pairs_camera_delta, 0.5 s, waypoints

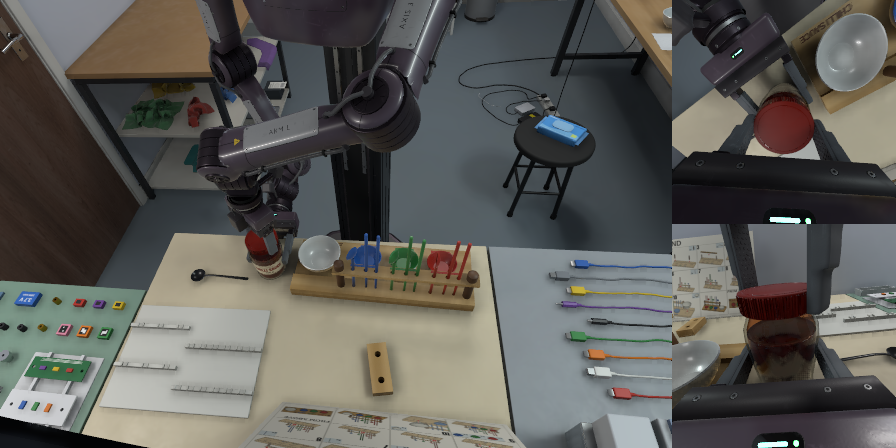R -163 80 964, -11 84 -54, -99 -4 14, 74. L -168 34 912, 9 63 77, 70 52 -50, 71. Base. Camera 831, -9 -63 -77

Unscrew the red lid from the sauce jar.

R: position x=+0 y=+0 z=+0 rotation rx=+0.1 ry=-0.1 rz=+0.1 grip=-12 | L: position x=+0 y=-1 z=-1 rotation rx=-5.0 ry=-37.3 rz=-45.4 grip=-12 | base forward=+0 left=+0 turn_left=+0.0
